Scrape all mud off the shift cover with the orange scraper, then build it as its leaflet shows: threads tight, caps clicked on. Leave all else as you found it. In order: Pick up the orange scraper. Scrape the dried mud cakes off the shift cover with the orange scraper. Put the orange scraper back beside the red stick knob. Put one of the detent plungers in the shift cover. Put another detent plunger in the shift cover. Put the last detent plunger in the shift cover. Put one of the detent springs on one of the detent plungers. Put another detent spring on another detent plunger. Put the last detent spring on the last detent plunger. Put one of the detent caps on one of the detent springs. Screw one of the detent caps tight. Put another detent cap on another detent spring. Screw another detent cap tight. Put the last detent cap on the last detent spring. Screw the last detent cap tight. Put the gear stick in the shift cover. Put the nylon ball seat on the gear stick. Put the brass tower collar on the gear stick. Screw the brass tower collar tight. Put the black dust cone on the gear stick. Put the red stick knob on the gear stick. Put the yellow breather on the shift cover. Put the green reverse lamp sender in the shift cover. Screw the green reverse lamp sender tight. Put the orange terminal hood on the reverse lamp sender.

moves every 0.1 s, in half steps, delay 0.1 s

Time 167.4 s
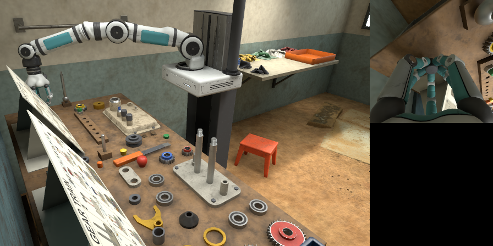C527 R333631548510599488565484426021t500482646i517494646m512515646r488515646l482495646e425545574

R520432514501486502500t500515492i480507488m487484488r513483488l519505488
R534422494503474501500t500516491i479507487m486483487r514482487l520506488
R556430485503472501500
R575448484501472502500
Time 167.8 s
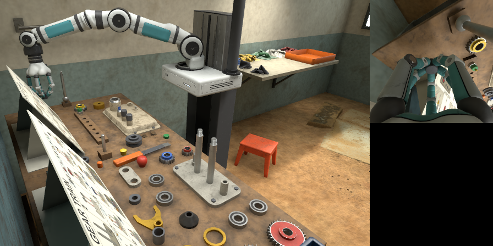C527 R337616552510599489573485433021t500483646i517495646m511515646r488515646l483495646e429531575

R590460484501472502500
R598470478502470499500
R602482477502468499500
R602490477500468500500
